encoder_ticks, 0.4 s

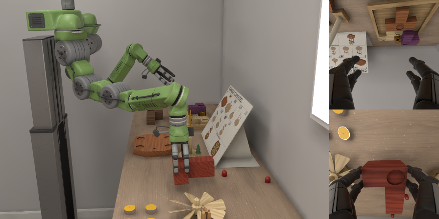R joints 40 32 41 31 135 126 4, 524 -573 108, 4 -3 -100, -2 100 -3, 92, tips 18 -53 148, 18 55 147, -18 55 147, -18 -53 148. L joints -3 -32 63 112 143 115 52, 516 164 273, 76 -6 -65, 8 100 0, 112, tips 18 64 147, 18 -64 147, -18 -64 147, -18 64 146. Torso joints 794. Base. Camera 464 -1726 638, 1 96 -27, 100 -2 -2
2505,2410,2517,2401,3588,3483,2096,92,18,-53,148,18,55,147,-18,55,147,-18,-53,148,2009,1689,2765,3322,3676,3352,2634,112,18,64,147,18,-64,147,-18,-64,147,-18,64,146,794,0,0,2048

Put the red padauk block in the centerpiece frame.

2484,2316,2700,2520,3505,3623,2194,78,18,-27,146,18,14,143,-18,14,143,-18,-13,143,2008,1690,2765,3322,3676,3351,2635,112,18,64,147,18,-64,147,-18,-64,147,-18,64,146,794,0,0,2048
